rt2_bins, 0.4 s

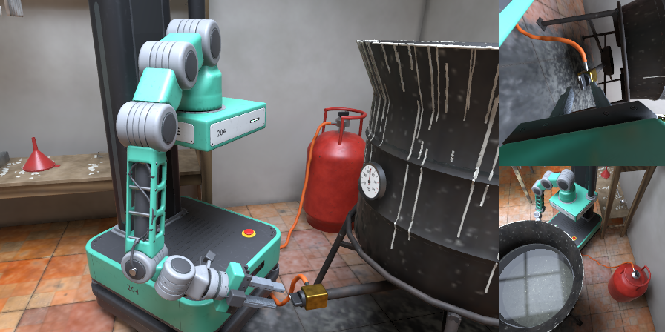R 388 -111 280, 61 68 -40, 29 28 92, 40. Camera 686 -731 893, -49 79 -36, 85 53 2

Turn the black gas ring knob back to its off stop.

0 135 135 123 128 128 128 179
